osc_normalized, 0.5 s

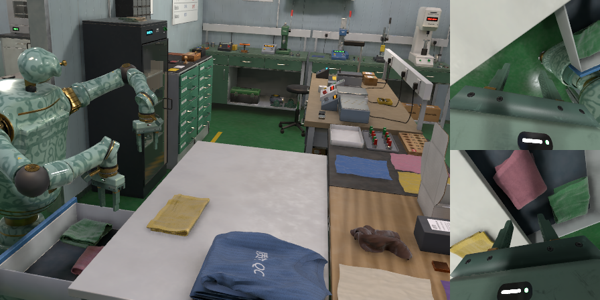R 454 -119 871, -1 0 -100, -96 28 1, 51. L 450 258 960, 1 0 -100, -71 -71 -1, 60. Base. Camera 1112 -1409 1599, -18 92 -34, 98 21 5

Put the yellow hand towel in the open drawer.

[0.153, 0.090, 0.043, -0.001, -0.009, 0.405, 0.07, 0.000, 0.000, 0.000, 0.000, 0.000, 0.000, -0.09, 0.000, 0.000, 0.000]
